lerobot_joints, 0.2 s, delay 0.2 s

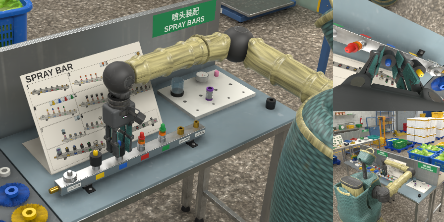R joints 95 9 94 98 -85 -95 -87, 630 207 88, 1 -1 -100, 7 100 -1, 31. Torso joints 506. Base. Camera -344 1092 1050, 56 -63 -54, -72 -69 4
{"j1.pos": 94.8, "j2.pos": 9.3, "j3.pos": 94.3, "j4.pos": 98.4, "j5.pos": -84.9, "j6.pos": -94.7, "j7.pos": -86.5, "grip.pos": 28, "t1.pos": 505.8, "forward.pos": 0.0, "left.pos": 0.0, "turn_left.pos": 0.0}

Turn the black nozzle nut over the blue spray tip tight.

{"j1.pos": 96.6, "j2.pos": 9.5, "j3.pos": 92.8, "j4.pos": 98.4, "j5.pos": -83.3, "j6.pos": -93.0, "j7.pos": -37.8, "grip.pos": 19, "t1.pos": 502.4, "forward.pos": 0.0, "left.pos": 0.0, "turn_left.pos": 0.0}
